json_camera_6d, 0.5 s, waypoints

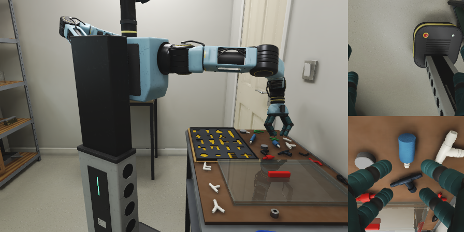R 471 78 987, -1 100 -6, 100 1 0, 30, tips 19 -22 131, 19 24 131, -19 24 131, -19 -24 131. L -275 -217 1334, -1 96 28, 86 15 -49, 112, tips 19 66 131, 19 -66 131, -19 -66 131, -19 66 131. Base. Camera 430, 1 -96 -29
{"right": {"position": [0.471, 0.078, 0.987], "rotation": [-0.005, 0.060, 0.998, 1.000, 0.008, 0.004], "gripper": 0.030, "thumb": [0.019, -0.022, 0.131], "index": [0.019, 0.024, 0.131], "middle": [-0.019, 0.024, 0.131], "ring": [-0.019, -0.024, 0.131]}, "left": {"position": [-0.275, -0.217, 1.334], "rotation": [0.510, -0.240, 0.826, 0.860, 0.153, -0.487], "gripper": 0.112, "thumb": [0.019, 0.066, 0.131], "index": [0.019, -0.066, 0.131], "middle": [-0.019, -0.066, 0.131], "ring": [-0.019, 0.066, 0.131]}, "base": [0.000, 0.000, 0.000]}

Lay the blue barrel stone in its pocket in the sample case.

{"right": {"position": [0.472, 0.096, 0.985], "rotation": [-0.004, 0.058, 0.998, 1.000, 0.007, 0.004], "gripper": 0.032, "thumb": [0.019, -0.024, 0.132], "index": [0.019, 0.024, 0.132], "middle": [-0.019, 0.024, 0.132], "ring": [-0.019, -0.024, 0.132]}, "left": {"position": [-0.275, -0.217, 1.334], "rotation": [0.510, -0.240, 0.826, 0.860, 0.152, -0.487], "gripper": 0.112, "thumb": [0.019, 0.066, 0.131], "index": [0.019, -0.066, 0.131], "middle": [-0.019, -0.066, 0.131], "ring": [-0.019, 0.066, 0.131]}, "base": [0.000, 0.000, 0.000]}
